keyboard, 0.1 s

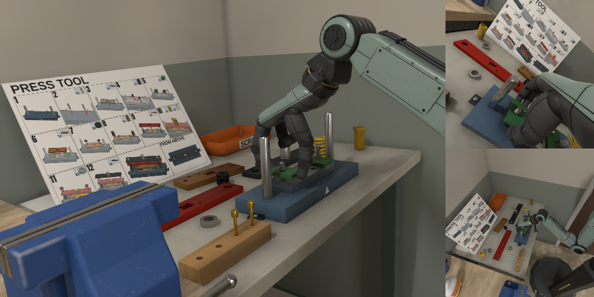R 98 238 760, 1 100 0, -76 1 65, 52, tips 19 20 148, 30 91 150, 8 91 150, -13 52 67. Base. Camera 306, -2 24 97, 100 8 0

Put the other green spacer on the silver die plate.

> f3 w1 x14
